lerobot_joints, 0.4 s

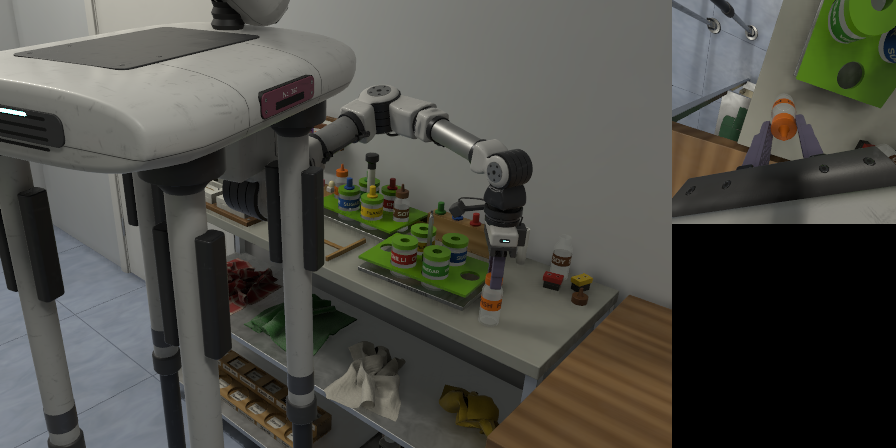R joints 12 105 91 112 77 84 -53, 404 -428 102, 0 -1 -100, 94 33 0, 33. Torso joints 603. Base. Camera -710 -616 709, 82 39 -42, 44 -90 2
{"j1.pos": 12.3, "j2.pos": 104.6, "j3.pos": 90.7, "j4.pos": 111.9, "j5.pos": 77.0, "j6.pos": 83.6, "j7.pos": -53.0, "grip.pos": 30, "t1.pos": 603.4, "forward.pos": 0.0, "left.pos": 0.0, "turn_left.pos": 0.0}

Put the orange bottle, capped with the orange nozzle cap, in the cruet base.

{"j1.pos": 11.0, "j2.pos": 106.0, "j3.pos": 88.9, "j4.pos": 111.9, "j5.pos": 74.5, "j6.pos": 85.1, "j7.pos": -52.9, "grip.pos": 0, "t1.pos": 602.3, "forward.pos": -0.1, "left.pos": 0.2, "turn_left.pos": 0.0}
